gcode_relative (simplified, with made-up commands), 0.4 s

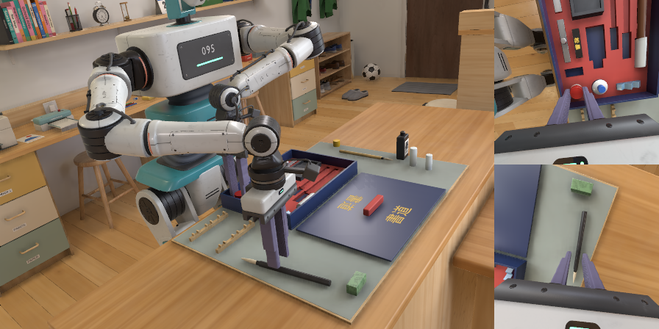R 551 -280 44, 0 0 -100, 15 -99 0, 28. L 299 -113 46, 0 0 -100, 100 -1 0, 31. Base. Camera 1000 -792 554, -64 66 -41, 75 65 -14

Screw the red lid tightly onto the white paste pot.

T2 G91 G1 X0.0 Y0.0 Z0.0 A0.0 B0.0 C0.0 S41.9
